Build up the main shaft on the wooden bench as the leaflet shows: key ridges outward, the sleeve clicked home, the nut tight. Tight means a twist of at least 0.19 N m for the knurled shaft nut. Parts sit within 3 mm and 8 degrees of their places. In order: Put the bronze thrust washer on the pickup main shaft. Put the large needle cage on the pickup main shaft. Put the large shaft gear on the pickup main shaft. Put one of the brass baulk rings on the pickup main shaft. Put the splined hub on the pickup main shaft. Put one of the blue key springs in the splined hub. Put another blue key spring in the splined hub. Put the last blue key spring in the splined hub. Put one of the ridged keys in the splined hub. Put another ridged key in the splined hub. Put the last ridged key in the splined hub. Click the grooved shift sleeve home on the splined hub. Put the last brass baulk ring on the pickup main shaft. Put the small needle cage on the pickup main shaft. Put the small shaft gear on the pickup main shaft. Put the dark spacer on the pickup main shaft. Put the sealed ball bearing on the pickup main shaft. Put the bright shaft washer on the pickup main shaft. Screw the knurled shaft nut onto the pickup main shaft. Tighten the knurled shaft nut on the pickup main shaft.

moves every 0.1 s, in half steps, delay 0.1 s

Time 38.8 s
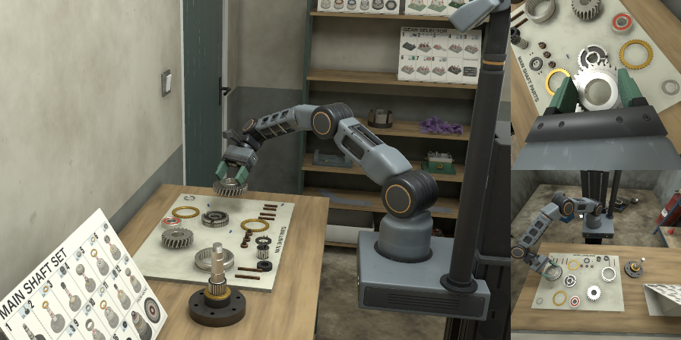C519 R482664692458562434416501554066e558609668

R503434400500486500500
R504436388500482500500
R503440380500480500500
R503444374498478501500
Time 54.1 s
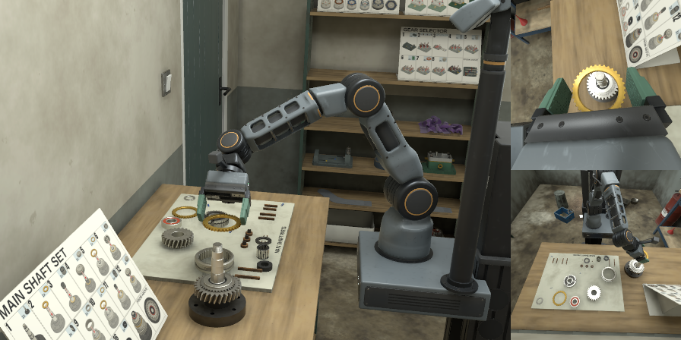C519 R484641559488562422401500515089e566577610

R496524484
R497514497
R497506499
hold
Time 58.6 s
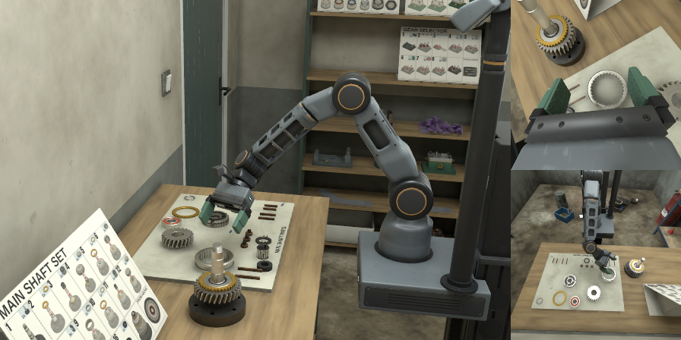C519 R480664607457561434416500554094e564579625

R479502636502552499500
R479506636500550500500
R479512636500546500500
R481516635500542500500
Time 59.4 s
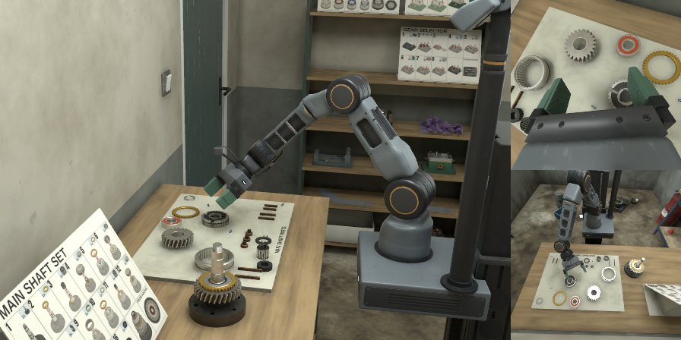C519 R473669661428562469460500592094e564583642

R491548558
R495536526
R498518505
R501508502
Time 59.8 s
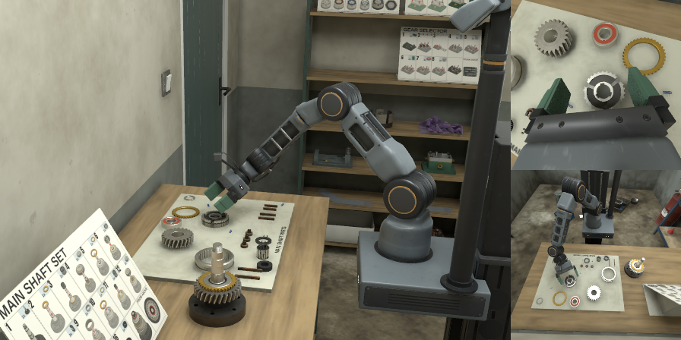C519 R471677672427562471464500593094e560590650

hold
R500502500
hold
hold
hold
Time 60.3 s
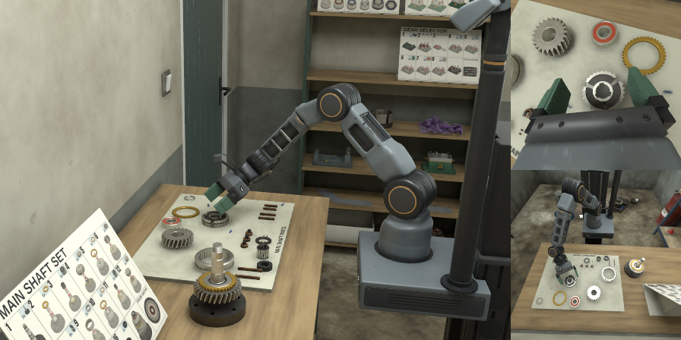C519 R471678672427562472464500593094e559591650

R499510503
R497522503
R496536506
R497544508
R498540505
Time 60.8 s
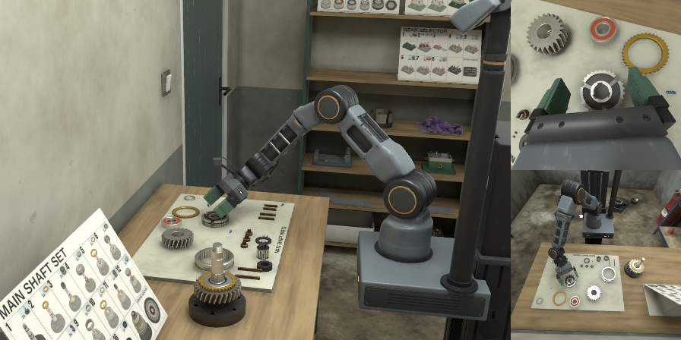C519 R471682672427562472464500593094e557593651

R499526503
R500510500
R500504500
R500502500
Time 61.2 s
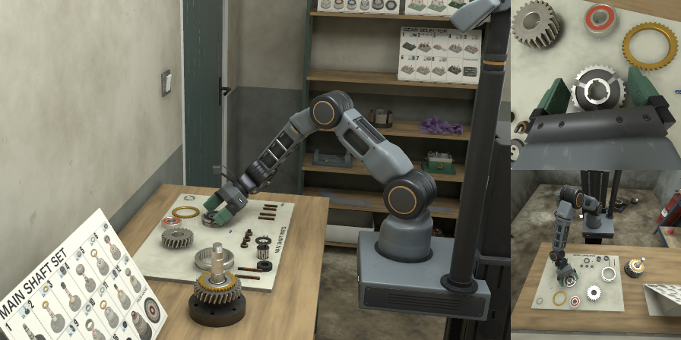C519 R470688673427562472464500593094e555597653

hold
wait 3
R500500500500500500460
R500500500500500500460
R500500500500500500460
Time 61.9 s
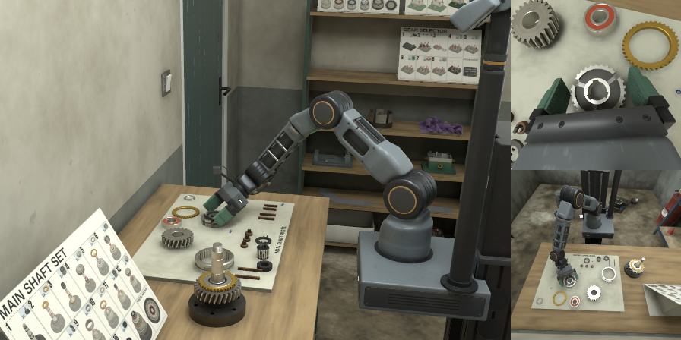C519 R470688673427562472464500593094e555597653

hold
R500500500500500500460
R500500500500500500490
R500492500500500500490
R500478500500500500490
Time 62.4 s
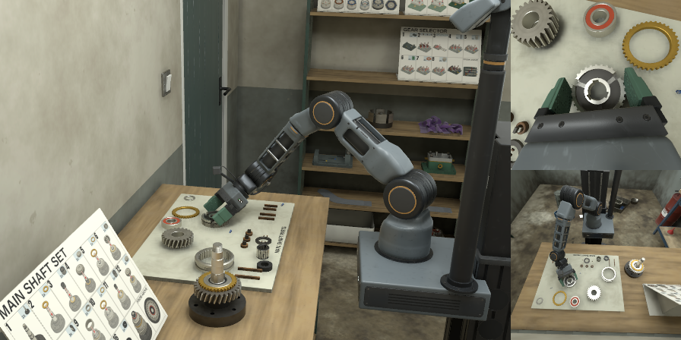C519 R470688673427562472464500593083e555597653

R501448491500498500500
R504418477500496500500
R505398453501492502500
R506396424501486502500
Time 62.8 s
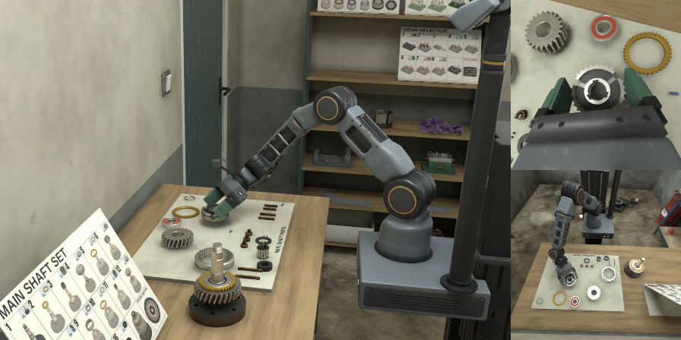C519 R471679671427562471463500593083e558592650

R507404400500478500500
R509416389500472500500
R511426383500466500500
R513434376498462501500
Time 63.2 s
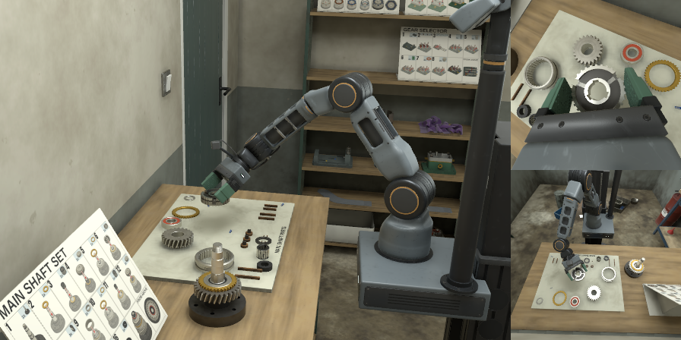C519 R472661653432562461450500587083e566580639

R515440371498460501500
R514446369498458501500
R516450368500456500500
R516454368500454500500
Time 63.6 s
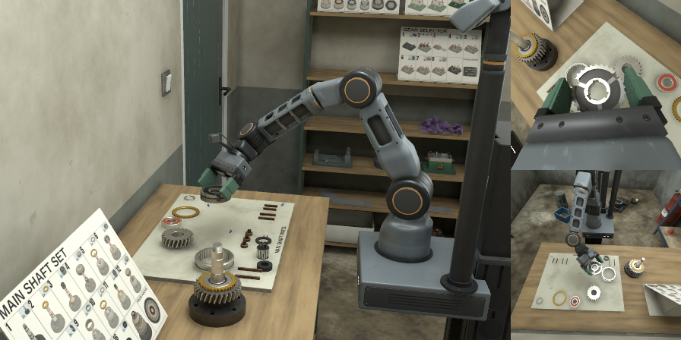C519 R475649627445562444429500570083e570576630

R515458367499456503500
R515464367499458503500
R517468366498460501500
R517472366500464500500
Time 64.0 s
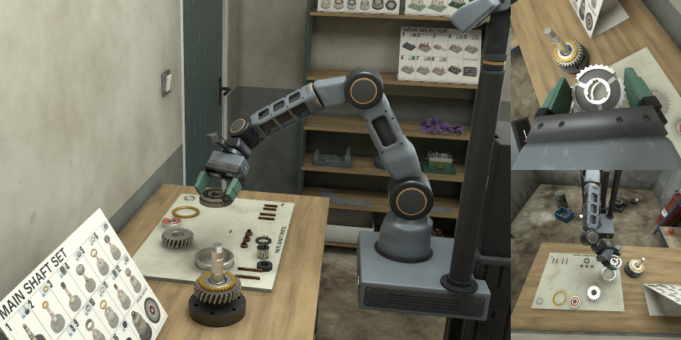C519 R477641599465562430411500545083e571575623

R516478364498468501500
R516484364498474501500
R515496371498480501500
R511510383500488500500
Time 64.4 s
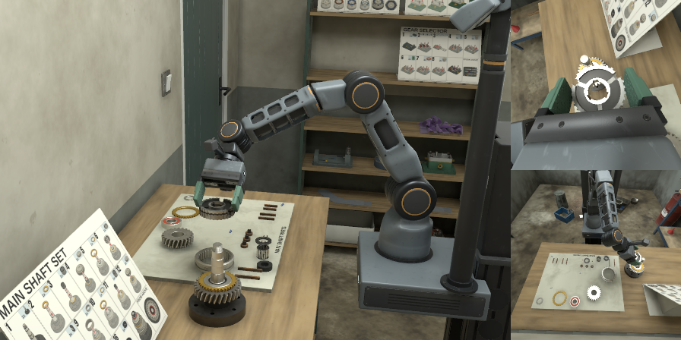C519 R480637572482562424403500523083e568576615

R508520413
R504526451
R502520484
R501510497498500501500
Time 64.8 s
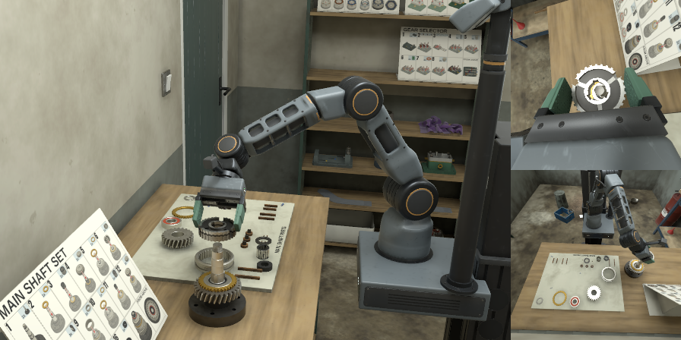C519 R482642553486562423402500518083e565578608

hold
hold
hold
hold
hold
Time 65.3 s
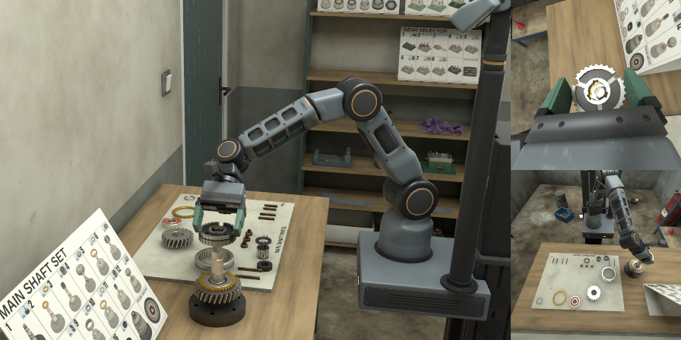C519 R482643553486562423402500518083e564579608

hold
R501510502
R501526502500498500500
R501548502
R501558502
R503552501
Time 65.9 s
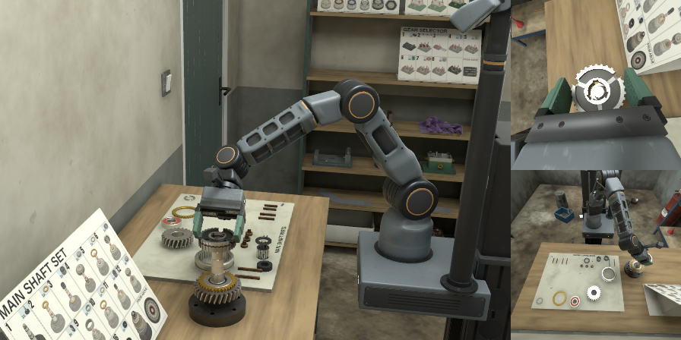C519 R482649553487562423401500517083e562580607

R501534502
R501528502
R501532502
R503534501
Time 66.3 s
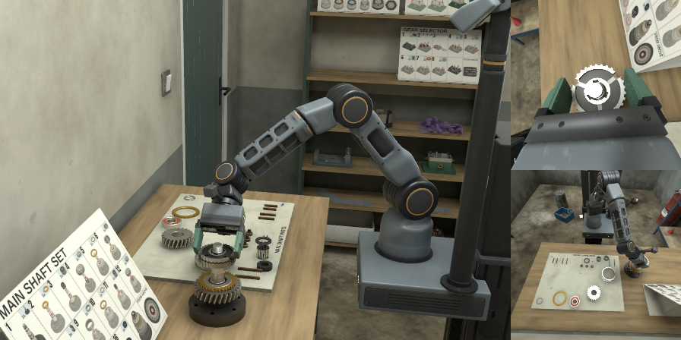C519 R482658553487562423402500517083e559583607

R503530501
R501528502
R501528502
R501524502
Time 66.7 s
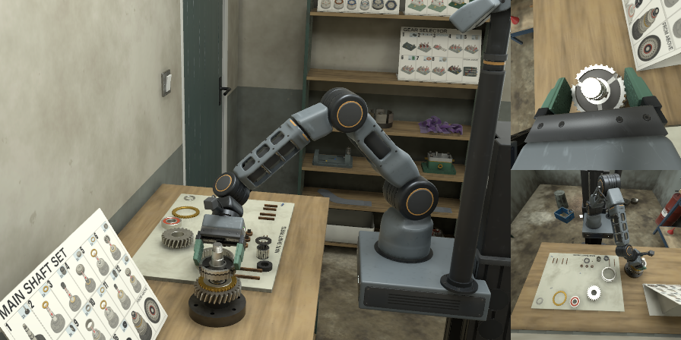C519 R482665553486562422402500517083e556585606

R501516502
R501508502
hold
hold
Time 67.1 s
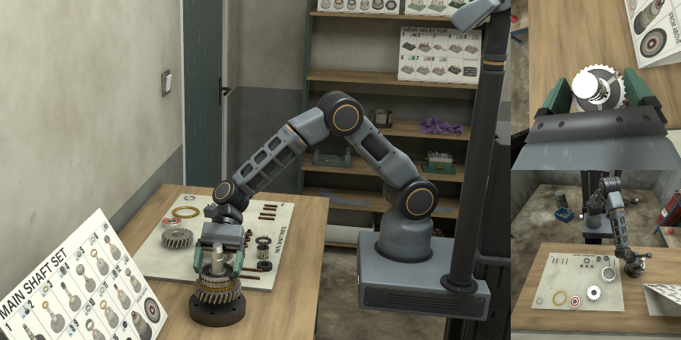C519 R482670553487562423401500517083e554587606

R501498502
hold
hold
hold
R500500500500500500511
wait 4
